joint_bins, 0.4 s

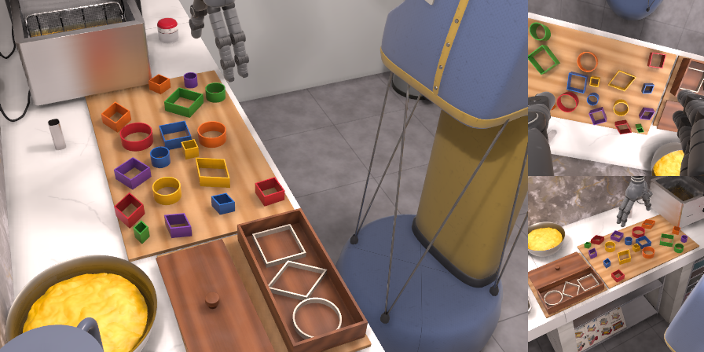R joints 135 31 -119 119 -69 31 84, 642 -125 324, 0 0 -100, 0 100 0, 152, tips 0 -92 177, 15 90 178, -15 90 178. Torso joints 642. Base. Camera 1101 875 958, -37 -65 -67, -87 49 0

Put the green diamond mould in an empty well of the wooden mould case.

128 129 127 128 128 128 127 255 128 128 128 128 128 128 128 128 128 128 97 209 124
